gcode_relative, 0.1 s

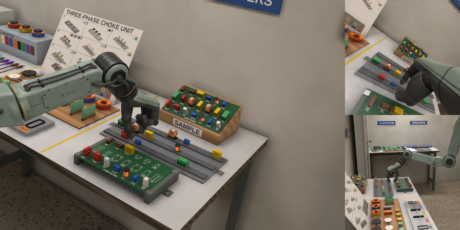R 603 144 75, 4 1 -100, 92 40 4, 11, tips 19 35 149, 21 78 150, 8 51 87, -13 49 79. Base. Camera 213 -753 628, 44 78 -45, 89 -43 12

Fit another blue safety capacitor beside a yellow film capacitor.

G91 G1 X4.4 Y5.4 Z-6.9 A0.0 B0.0 C0.0 S10.7
